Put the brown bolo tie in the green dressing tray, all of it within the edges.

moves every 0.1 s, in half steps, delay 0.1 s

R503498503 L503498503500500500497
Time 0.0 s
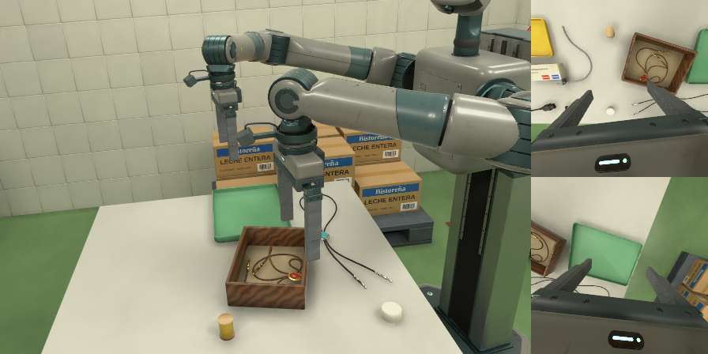C525 R467618546500600500473500596128e502564623 L508617431500600500473500596128e589562409

L499500504500498500500
L495506509500494500492
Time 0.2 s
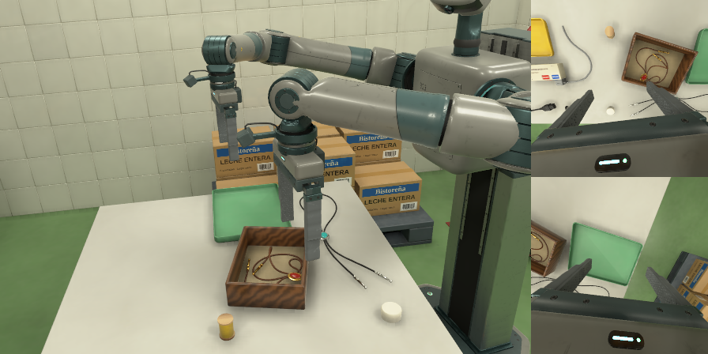C525 R467618546500600500473500596128e502564623 L508617431500600500473500596125e589562409

L487514518500486500500
L481524529500478500490
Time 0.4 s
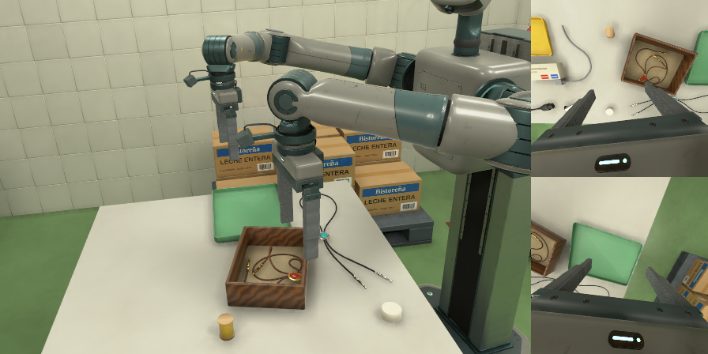C525 R467618546500600500473500596128e502564623 L507617432500600500471500596117e589562409

R500498503 L473534538500470500500
L468542544500464500490
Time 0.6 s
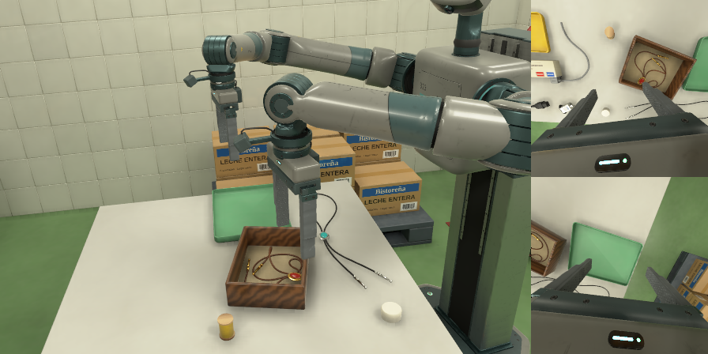C525 R467618546500600500473500596128e502564623 L505620434500600500464500593107e587562410

L463544547499460502500
L461546549499458502492
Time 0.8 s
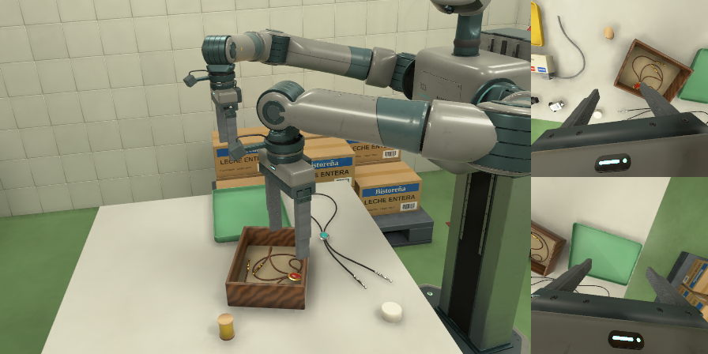C525 R467618546500600500473500596128e502564623 L501625439500600500451500587097e582564412

L464544548499460502500
L468542544500464500496
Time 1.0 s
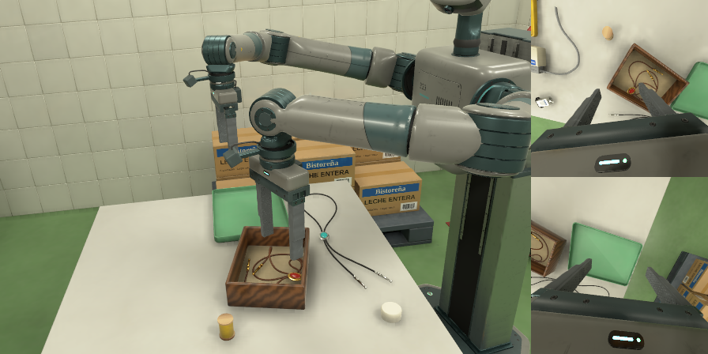C525 R467618546500600500473500596128e502564623 L499628442500600500443500582089e580565413

L473534535500470500500
L480526527500478500500
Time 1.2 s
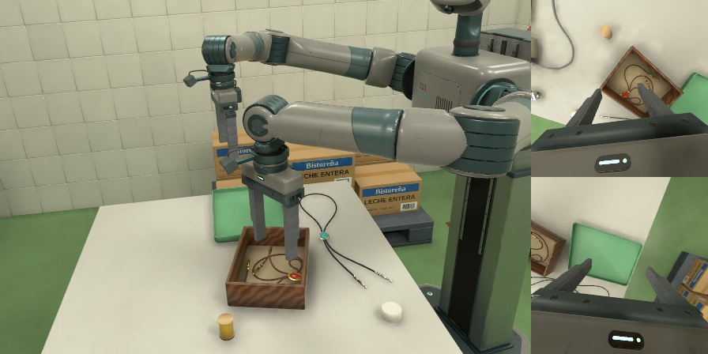C525 R467618546500600500473500596128e502564623 L496632445501600500435501576085e577566416

L487514518500486503500
L495506512502492501500
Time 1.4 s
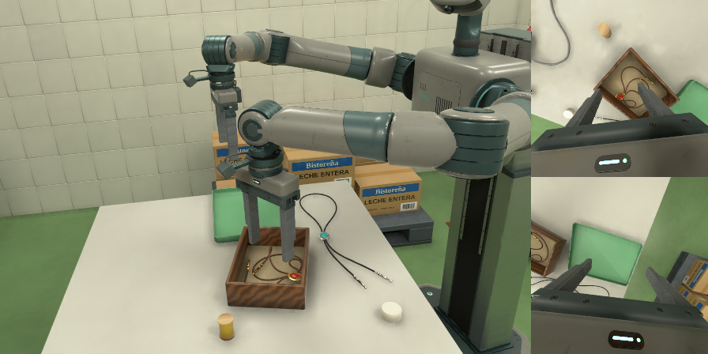C525 R467618546500600500473500596128e502564623 L494634448500600500429500571085e574567418

hold
hold
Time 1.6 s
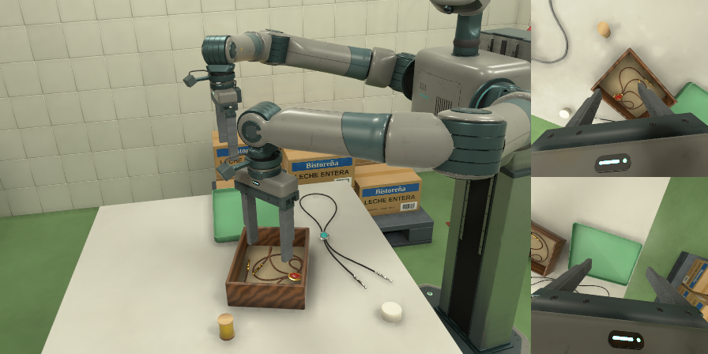C525 R467618546500600500473500596128e502564623 L493635448500600500428500570085e574567418

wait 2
L502498501
L503496503
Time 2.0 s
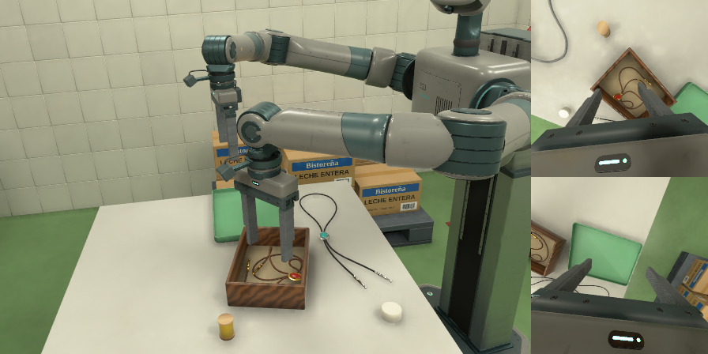C525 R467618546500600500473500596128e502564623 L494634448500600500428500570085e573568418

hold
hold
L503496503
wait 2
L503500503499500502460
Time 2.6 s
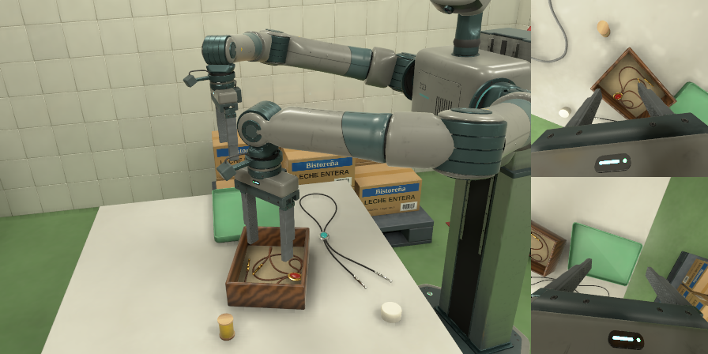C525 R467618546500600500473500596128e502564623 L494634449500600500428500570085e574567418

L502512501499500502460
L502528501500500500460e492510504
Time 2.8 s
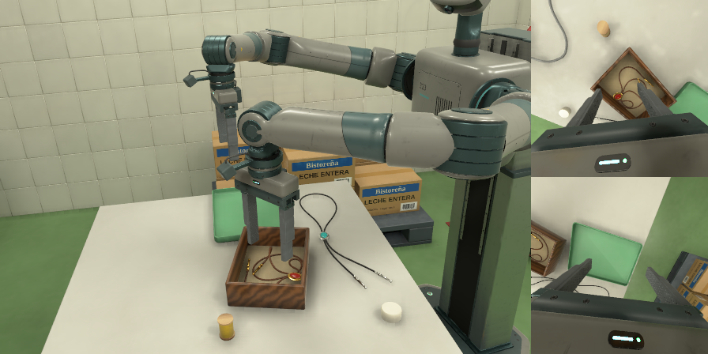C525 R467618546500600500473500596128e502564623 L494635449500600500428500570052e574568417

L503552500500500500474
L500572500
